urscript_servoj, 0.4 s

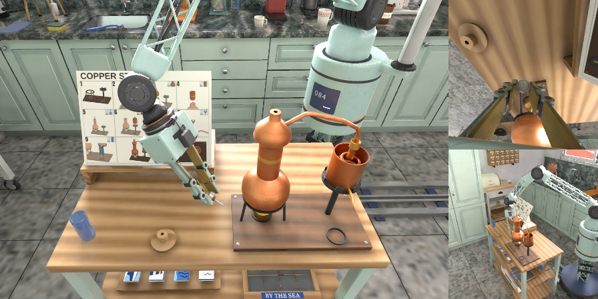R joints 5 59 83 29 58 -138, 859 60 96, -21 43 -88, -92 -39 3, 32. Torso joints 151. Base. Camera 1178 471 702, -52 -55 -65, -73 69 0
servoj([0.0946, 1.0291, 1.4487, 0.5043, 1.0079, -2.4099])
rq_move(208)
set_torso([0.151])
set_base([0.000, 0.000, 0.0000])

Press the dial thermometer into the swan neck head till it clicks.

servoj([-0.0017, 0.8463, 1.5349, 0.2492, 0.9322, -1.9983])
rq_move(255)
set_base([0.000, 0.000, 0.0001])
